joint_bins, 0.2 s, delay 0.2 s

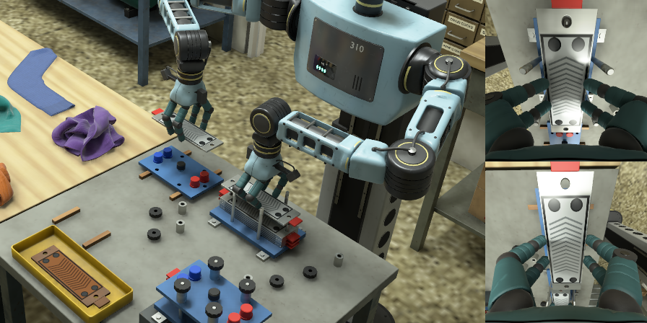R joints 88 71 -91 130 -92 88 59, 371 -239 138, 0 1 -100, -100 0 0, 53, tips 19 -35 131, 19 35 131, -19 35 131, -19 -35 131. L joints 76 24 -88 108 -103 91 83, 389 21 85, 0 0 -100, 100 0 0, 42, tips 19 29 114, 19 -29 115, -19 -29 114, -19 29 115. Torso joints 744. Base. Camera 1441 819 1125, -63 -52 -58, -68 73 9

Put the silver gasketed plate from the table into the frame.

128 128 128 128 128 128 128 87 128 128 128 128 128 128 128 128 128 128 128 128 126 129 126 128 124 125 128 62 128 128 128 128 128 128 128 128 128 128 128 128 128 128 128 128
